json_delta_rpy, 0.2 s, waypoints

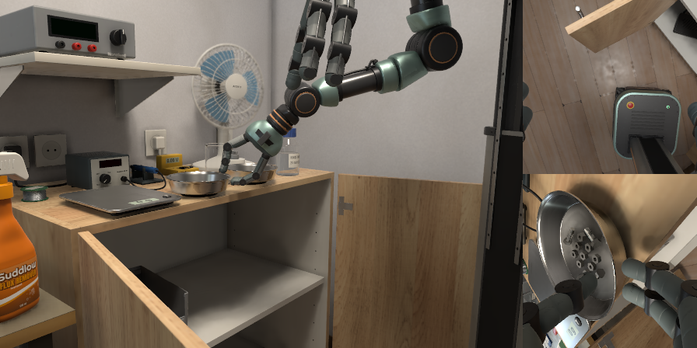R 430 -281 851, 67 -13 -73, -72 13 -68, 20, tips 0 -19 146, 12 18 147, -12 18 147. L 364 267 1040, 21 0 -98, 0 -100 0, 126, tips 0 75 145, 12 -74 147, -12 -74 147. Camera 448 708 1005, -9 -98 -16, -100 9 1

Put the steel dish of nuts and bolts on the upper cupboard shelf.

{"right": {"position": {"x": 4.7, "y": -1.2, "z": -16.8}, "rotation": {"roll": -0.1, "pitch": 0.1, "yaw": 0.0}, "thumb": {"thumb_x": 0.0, "thumb_y": 0.4, "thumb_z": 0.2}, "index": {"index_x": 0.0, "index_y": -0.3, "index_z": 0.1}, "middle": {"middle_x": 0.0, "middle_y": -0.3, "middle_z": 0.1}}, "left": {"position": {"x": -0.3, "y": 0.4, "z": 0.0}}}
